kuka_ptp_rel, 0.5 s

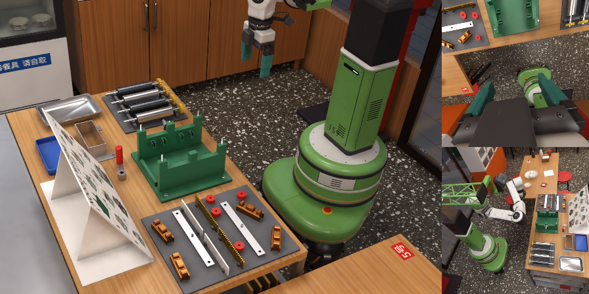R joints 24 98 -71 139 110 -96 117, 618 219 1162, 0 0 -100, 0 -100 0, 94. Torso joints 474. Base. Camera 1448 1384 1953, -42 -67 -61, -87 49 6

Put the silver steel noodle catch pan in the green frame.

PTP_REL {A1 -0.14, A2 0.01, A3 -0.08, A4 -0.09, A5 -0.04, A6 0.00, A7 0.03}
SET_base({forward -15.1, left -105.3, turn_left -1.28})
